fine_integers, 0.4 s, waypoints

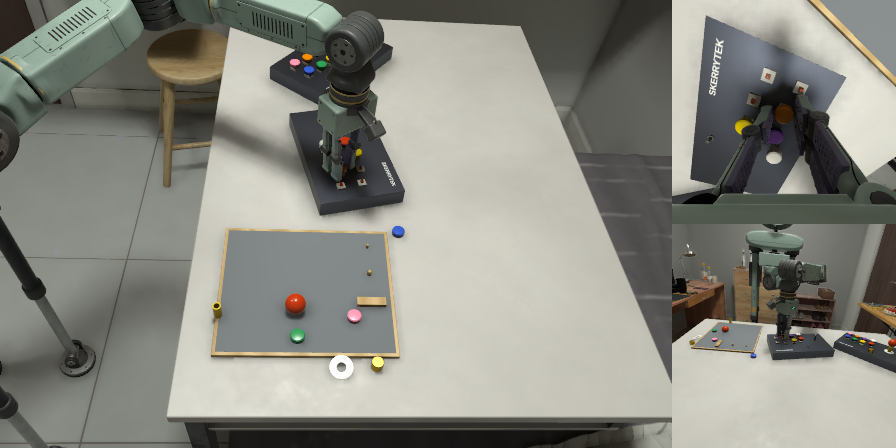R 796 45 63, 0 0 -100, -87 -50 0, 26. Camera 649 -707 789, 13 64 -76, 99 -11 7
79553,4464,6309,27193,-15686,-49,2584

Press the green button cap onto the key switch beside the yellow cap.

78763,1998,8187,27192,-15626,72,2984
